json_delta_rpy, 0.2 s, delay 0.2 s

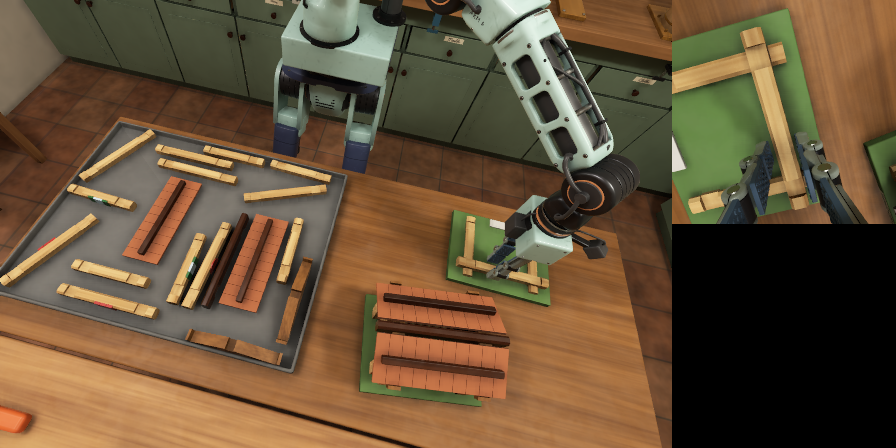R 498 483 52, 0 0 -100, 100 -2 0, 27. Base. Camera 847 174 671, -49 -5 -87, -23 97 8

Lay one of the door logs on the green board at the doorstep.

{"arm": {"position": {"x": 7.3, "y": -42.3, "z": 21.6}, "rotation": {"roll": 0.4, "pitch": 0.2, "yaw": -3.6}}}
